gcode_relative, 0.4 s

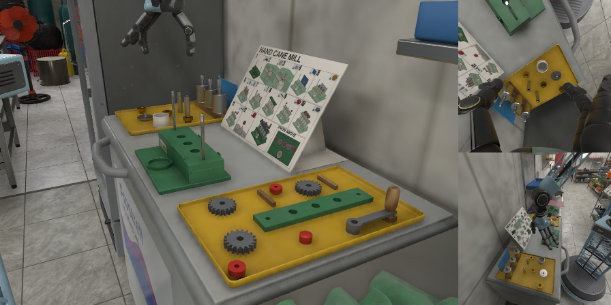R 591 -260 1129, -1 3 -100, -9 100 3, 120, tips 0 -75 176, 30 125 157, 0 69 178, -30 125 157. Base. Camera -492 -784 1286, 88 26 -39, 29 -96 0

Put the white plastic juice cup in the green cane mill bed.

G91 G1 X30.9 Y46.5 Z-40.4 A0.2 B0.5 C2.0 S91.5
M100 (thumb) 0.0 9.7 0.3
M100 (middle) 0.0 -14.1 -0.1
